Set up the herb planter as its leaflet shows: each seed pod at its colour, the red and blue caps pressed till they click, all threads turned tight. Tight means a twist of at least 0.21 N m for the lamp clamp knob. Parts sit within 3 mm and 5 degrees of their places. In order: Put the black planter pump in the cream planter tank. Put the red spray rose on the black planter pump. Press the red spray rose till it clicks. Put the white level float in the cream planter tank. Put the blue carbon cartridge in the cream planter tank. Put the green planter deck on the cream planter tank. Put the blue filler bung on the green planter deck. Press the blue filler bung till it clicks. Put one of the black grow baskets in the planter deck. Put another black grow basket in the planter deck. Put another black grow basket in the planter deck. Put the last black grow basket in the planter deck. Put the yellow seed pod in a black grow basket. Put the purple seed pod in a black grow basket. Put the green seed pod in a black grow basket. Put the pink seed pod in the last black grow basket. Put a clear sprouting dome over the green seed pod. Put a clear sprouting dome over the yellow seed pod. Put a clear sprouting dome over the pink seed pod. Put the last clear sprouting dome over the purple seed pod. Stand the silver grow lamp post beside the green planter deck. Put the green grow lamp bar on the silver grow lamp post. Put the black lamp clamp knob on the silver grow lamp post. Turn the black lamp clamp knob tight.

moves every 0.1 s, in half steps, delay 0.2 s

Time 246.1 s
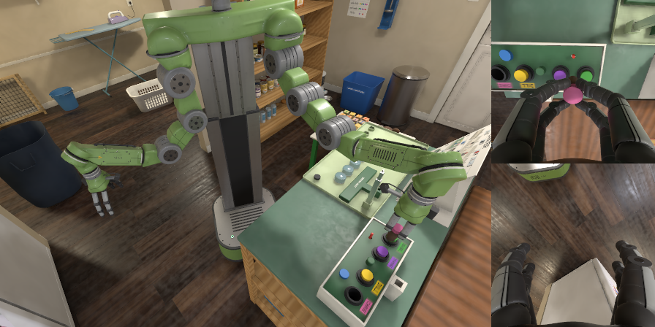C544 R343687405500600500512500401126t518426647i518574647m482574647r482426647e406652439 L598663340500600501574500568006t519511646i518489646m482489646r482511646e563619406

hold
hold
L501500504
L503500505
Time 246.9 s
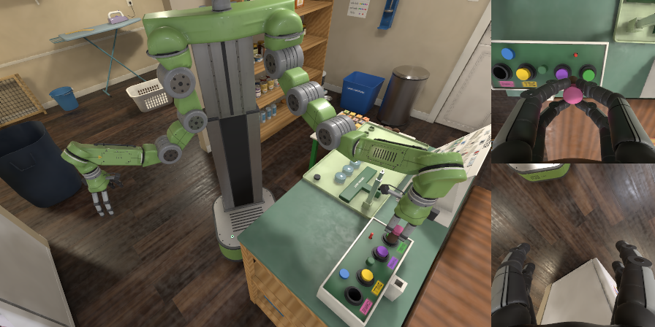C544 R343687405500600500512500401126t518426647i518574647m482574647r482426647e406652439 L599663340500600500574500568006t519511646i518489646m482489646r482511646e563619406

B506489500
B514477500
B521465500
B526457500
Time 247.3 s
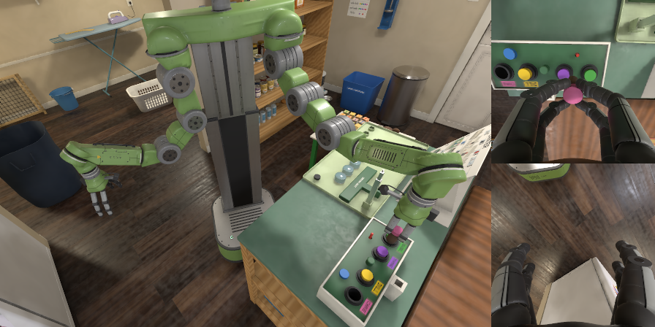C544 R338686400500600499512499401126t518426647i518574647m482574647r482426647e402652435 L595663336500600499574501568006t519511646i518489646m482489646r482511646e559619403

B529450500
B530448500
B529450500
B526456500
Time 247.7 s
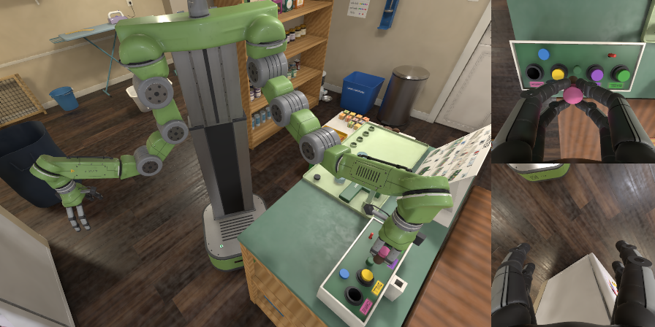C544 R321687384500600500512500401126t518426647i518574647m482574647r482426647e384652418 L577663319500600500574500568006t519511646i518489646m482489646r482511646e542619386

B521464499
B515475499
B508487500
hold
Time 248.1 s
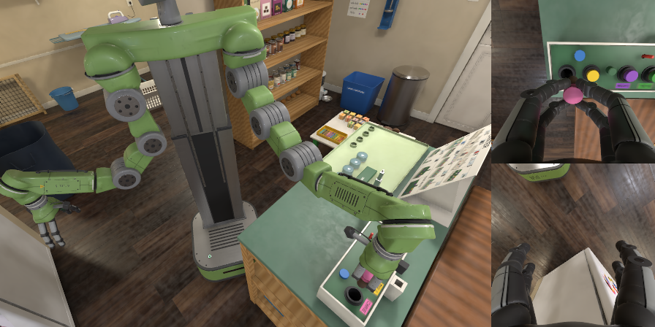C544 R306688371501600500512500401126t518426647i518574647m482574647r482426647e371652406 L562663306501600500574499567006t519511646i518489646m482489646r482511646e528620374

hold
hold
hold
hold
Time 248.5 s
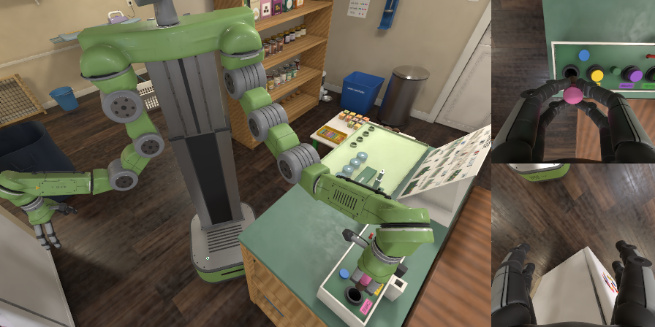C544 R307686372500600500512500401126t518426647i518574647m482574647r482426647e370652405 L563663307500600500574500568006t519511646i518489646m482489646r482511646e528620373

hold
hold
hold
hold
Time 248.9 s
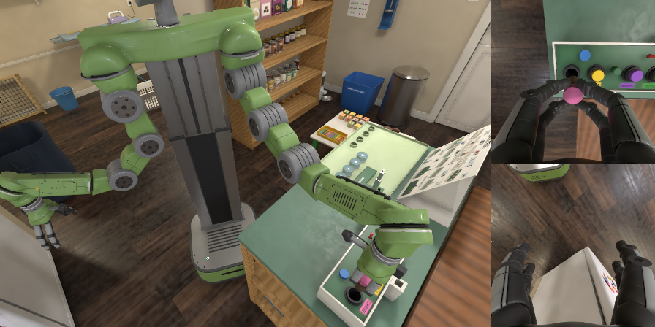C544 R306687371500600500512500401126t518426647i518574647m482574647r482426647e370652405 L562663306500600500574500567006t519511646i518489646m482489646r482511646e527619373

L501500504
L496510499
L493518496500502500500
L495514497
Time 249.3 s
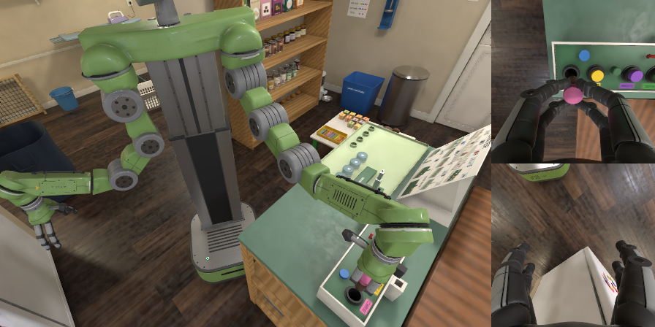C544 R307687371500600500512500401126t518426647i518574647m482574647r482426647e370652405 L562664306500600500574500568006t519511646i518489646m482489646r482511646e527620373

L498504500
hold
hold
hold
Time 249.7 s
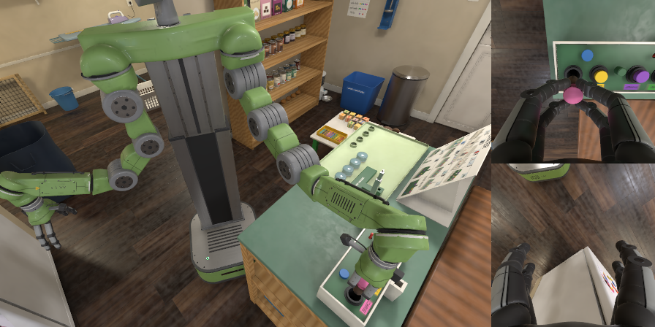C544 R307687371500600500512500401126t518426647i518574647m482574647r482426647e370652405 L562666306500600500574500567006t519511646i518489646m482489646r482511646e527620373

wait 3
L499498502
hold
L499498502
hold
hold
